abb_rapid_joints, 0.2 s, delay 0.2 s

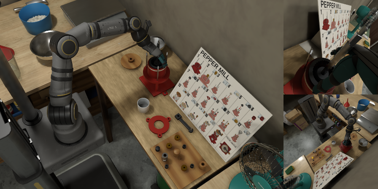R joints -58 33 -53 87 -13 59 104, 554 53 185, 27 6 -96, 17 -99 -1, 81, tips 13 -10 103, 18 89 104, 3 89 105. Torso joints 572. Base. Camera -2 -683 1183, 31 49 -81, 84 -54 0
MoveAbsJ [-58.0,32.7,-53.2,87.2,-13.2,59.2,103.8], vmax, fine, tool0;
g_MoveTo 80.6;
Set_thumb [12.9,-10.0,103.2];
Set_index [18.1,89.0,104.3];
Set_middle [2.9,88.9,105.3];
Set_torso [572.3];
Set_base [0.0,0.0,0.0];

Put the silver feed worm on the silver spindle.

MoveAbsJ [-64.8,26.6,-59.7,91.7,-19.4,63.8,110.1], vmax, fine, tool0;
Set_thumb [12.4,-10.4,102.8];
Set_index [18.1,89.0,104.4];
Set_middle [2.9,90.0,105.3];
Set_base [0.0,0.1,0.0];
